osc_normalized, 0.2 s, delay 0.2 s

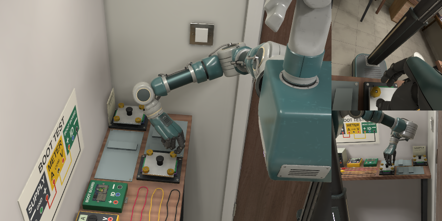R 331 -344 69, -1 0 -100, -84 54 1, 31, tips 15 24 124, 24 70 126, 7 70 126, -10 40 66, -21 39 59. Base. Camera 291 770 1108, 4 -78 -62, -100 -5 0

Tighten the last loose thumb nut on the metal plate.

[-0.003, -0.003, -0.040, -0.002, -0.005, 0.013, 0.36, 0.000, 0.000, 0.000, 0.000, 0.000, 0.000, 0.000, 0.000, 0.000, 0.000, 0.000, 0.000, 0.000, 0.000, 0.000, 0.000, 0.000, 0.000]
